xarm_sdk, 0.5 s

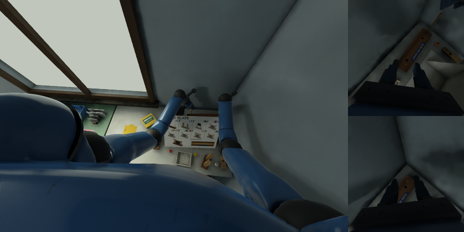R 719 -205 219, 47 -23 -85, -45 -89 0, 42. L 644 37 218, 36 -38 -85, -73 -69 0, 42. Base. Camera 96 18 974, 48 14 -87, 29 -96 0
right.set_servo_cartesian([719.1, -205.4, 219.0, -179.9, -31.9, -26.7])
right.set_gripper_position(383)
left.set_servo_cartesian([644.4, 36.8, 218.5, 179.9, -31.7, -46.5])
left.set_gripper_position(378)
base.move(0.0, 0.0, 0.0)

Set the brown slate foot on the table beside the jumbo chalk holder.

right.set_servo_cartesian([720.8, -208.0, 216.9, -179.8, -32.1, -26.6])
left.set_servo_cartesian([645.7, 32.5, 216.1, 180.0, -31.9, -46.5])
base.move(-0.1, 0.0, 0.0)
